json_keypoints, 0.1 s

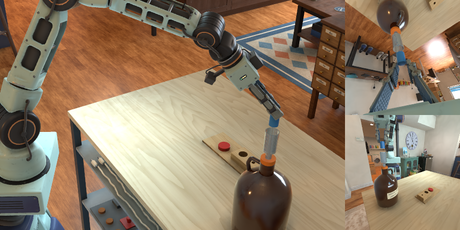R 695 2 429, 64 0 -77, 0 100 0, 24. Camera 376 -1097 1138, 5 83 -55, 100 -4 2
{"arm": {"points": [618.7, 2.0, 521.3, 695.4, -20.3, 429.1, 695.2, 24.0, 428.9]}}

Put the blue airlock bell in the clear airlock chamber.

{"arm": {"points": [617.8, -0.1, 508.3, 694.5, -10.5, 416.1, 694.4, 10.0, 416.0]}}
